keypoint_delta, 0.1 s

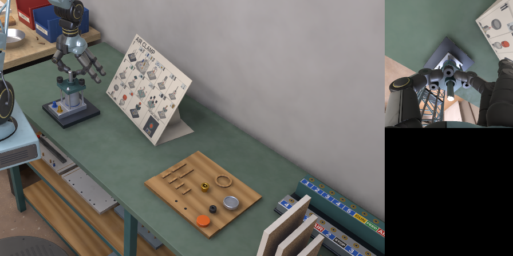R -386 1021 1620, 0 100 -1, 98 0 -17, 22, tips 0 -24 158, 30 115 165, 0 21 161, -30 115 165. Camera 1187, 6 61 79, 100 -10 0

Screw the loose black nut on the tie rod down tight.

R500500500495500481502501520t500500500i500508493m500500500r500508493
